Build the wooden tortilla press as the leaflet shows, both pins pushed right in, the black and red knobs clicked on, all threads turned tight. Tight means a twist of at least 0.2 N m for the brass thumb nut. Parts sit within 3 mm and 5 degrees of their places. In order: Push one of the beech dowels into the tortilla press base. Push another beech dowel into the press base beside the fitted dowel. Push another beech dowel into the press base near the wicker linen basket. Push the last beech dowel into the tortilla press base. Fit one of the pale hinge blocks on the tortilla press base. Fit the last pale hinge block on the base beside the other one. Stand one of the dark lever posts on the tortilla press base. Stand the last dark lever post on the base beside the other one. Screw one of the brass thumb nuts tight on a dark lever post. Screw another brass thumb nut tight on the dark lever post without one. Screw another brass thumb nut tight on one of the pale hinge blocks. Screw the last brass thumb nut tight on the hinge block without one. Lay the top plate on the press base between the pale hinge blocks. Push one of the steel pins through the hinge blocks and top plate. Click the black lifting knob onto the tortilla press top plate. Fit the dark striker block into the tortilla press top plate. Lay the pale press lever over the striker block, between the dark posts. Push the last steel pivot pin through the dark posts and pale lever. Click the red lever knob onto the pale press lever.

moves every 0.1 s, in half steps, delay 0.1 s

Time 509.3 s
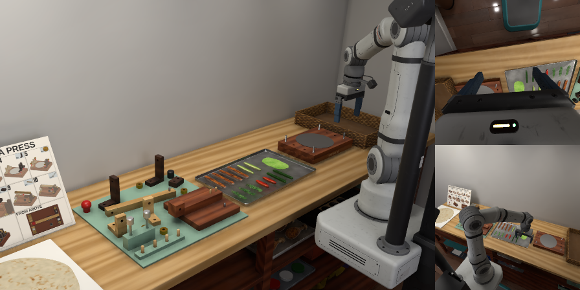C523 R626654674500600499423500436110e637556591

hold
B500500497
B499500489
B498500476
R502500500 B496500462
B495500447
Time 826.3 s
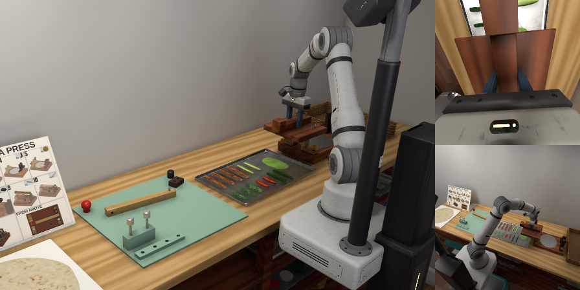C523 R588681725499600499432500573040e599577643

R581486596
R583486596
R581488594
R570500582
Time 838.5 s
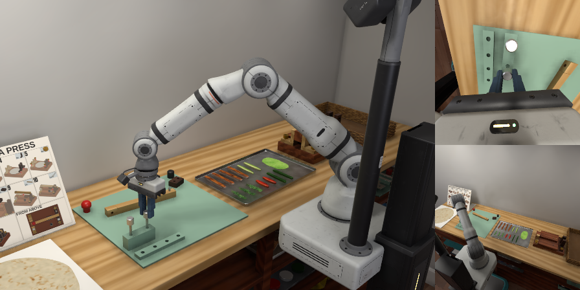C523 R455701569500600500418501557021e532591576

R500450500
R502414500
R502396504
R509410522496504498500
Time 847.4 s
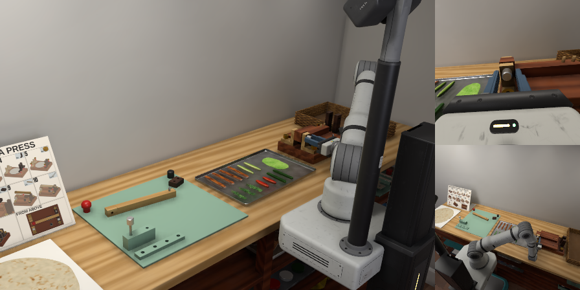C523 R606699734431500573573500569036e638609666

R530500466500500500511
R537492448500494498500
R531482440502484492500
R492464454505468484500
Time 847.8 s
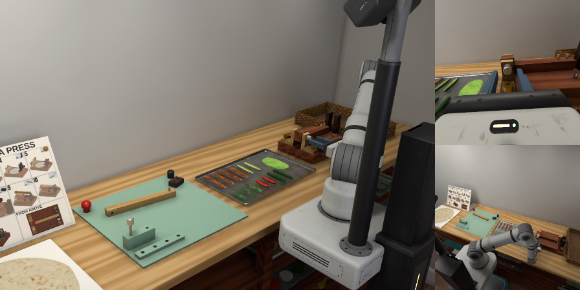C523 R611698727430500572572500570046e643608663

R446450471509452476500
R411446481511440471500
R397452481512436469500
R393462480514434467500
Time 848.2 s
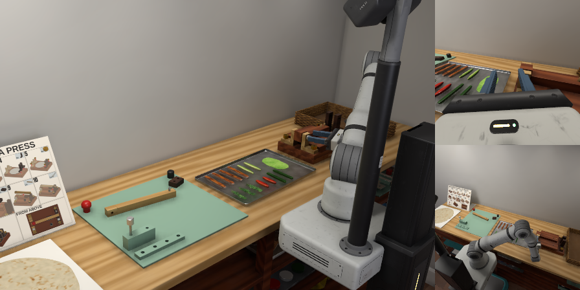C523 R602689719412510546545486588047e640598658

R393472478516434467500
R394482473518434467500
R396492471520434467500
R396502469522434467500
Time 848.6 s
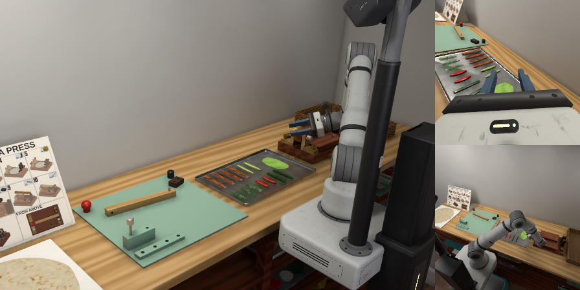C523 R579682714405530502492469595047e624591657

R398512471524434469500
R398520471526436471500
R396526473531436472500
R394532473533434474500
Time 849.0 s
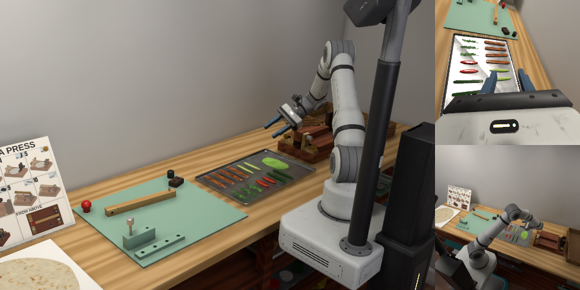C523 R556685708423554466441462571047e605591658

R395536475533436474500
R395538475533440478500
R395538475533442482500
R393536476533444484500
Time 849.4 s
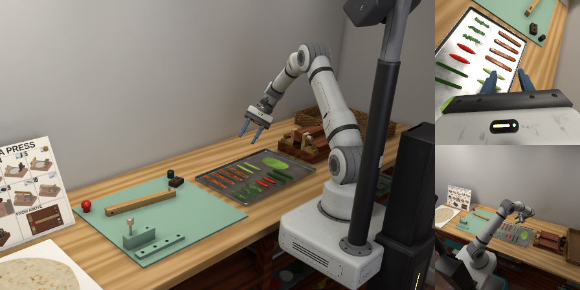C523 R533692702456576453410464525047e583594657

R390536474533446486500
R390534470534450490500
R392530468532452492500
R392526464532454494500
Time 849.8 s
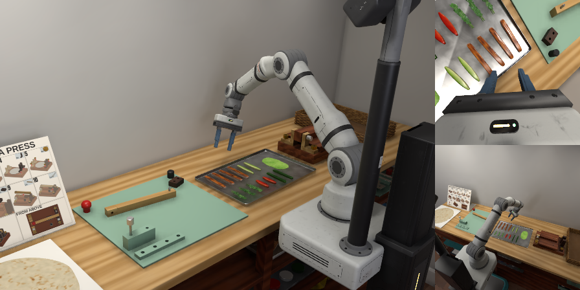C523 R510701696483591461406473478047e563600652

R392526460530456496500
R393522454528458499500
R395518449528458501500
R397516447526460501500
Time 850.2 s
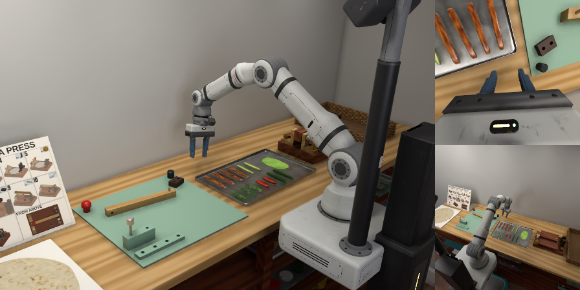C523 R486706688497598479419485443047e547604643

R401514449524464501500
R424514460518472501500
R450512473512482501500
R477510487506492500500
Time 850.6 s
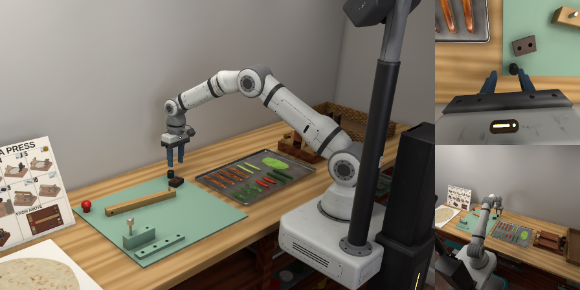C523 R466710677500600496438497422047e535609632

R494506496
hold
hold
hold
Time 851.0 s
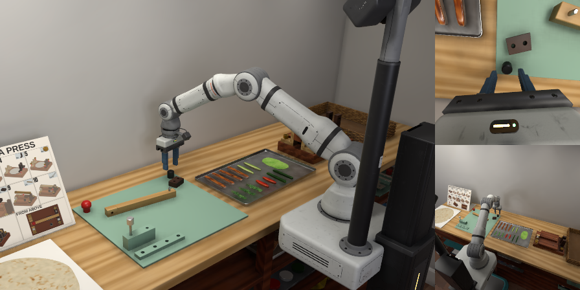C523 R463711675501600499441500419047e533611631

hold
R500518502
R500534502
R500542502500498500500
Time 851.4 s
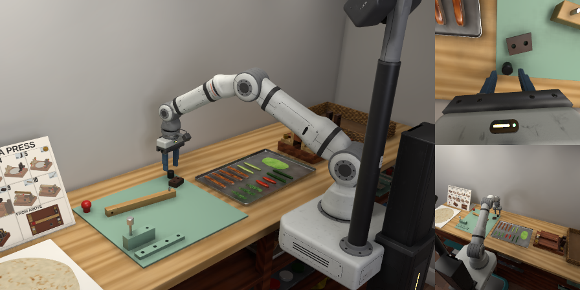C523 R463714675500600499441499419047e533612631

R500538500
R500522500
R500508500
hold
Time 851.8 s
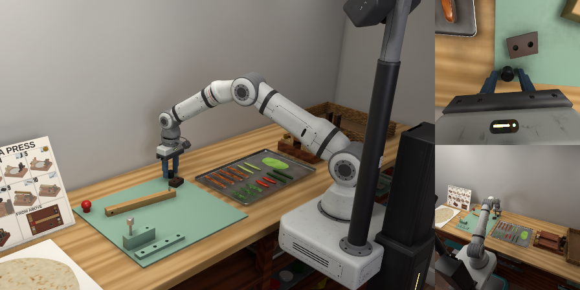C523 R463720676501600499441499419047e531616632

R502498500500500500460
R500498500500500500460
R500500500500500500460
hold
R502500500500500500463
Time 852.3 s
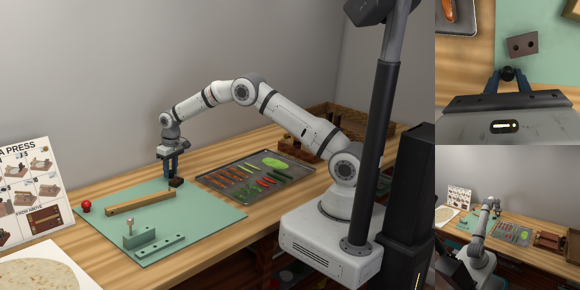C523 R463720676500600499441499419032e531616632

hold
R500498500
hold
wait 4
R500480500
